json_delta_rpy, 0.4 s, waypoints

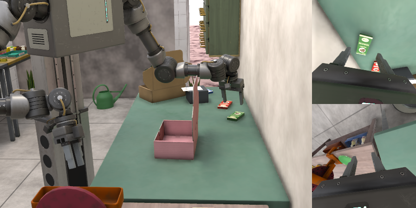R 315 -285 132, 39 -14 -91, -34 89 -29, 44. L 388 644 101, -3 29 -96, -100 -8 0, 76. Base. Camera 1191 -956 654, -60 74 -30, 79 62 -4

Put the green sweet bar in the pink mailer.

{"right": {"position": {"x": -0.2, "y": 0.1, "z": -0.1}}, "left": {"position": {"x": -1.0, "y": 36.7, "z": -84.8}, "grip": 0.57}}
